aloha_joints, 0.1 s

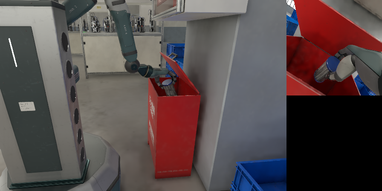R joints 80 43 125 -55 12, 185 -557 553, 21 -47 -86, 0 -88 48, 48, tips 15 15 124, 22 79 125, 4 78 125. Torso joints 307. Camera -716 -330 838, 93 -9 -36, -10 -99 0
[1.388, 0.751, 2.185, -0.959, 0.207, 0.50, 0.015, 0.015, 0.124, 0.022, 0.079, 0.125, 0.004, 0.078, 0.125, 0.307]

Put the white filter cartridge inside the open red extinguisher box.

[1.408, 0.815, 2.058, -0.780, 0.215, 0.35, 0.017, 0.042, 0.119, 0.021, 0.059, 0.121, 0.004, 0.072, 0.124, 0.307]
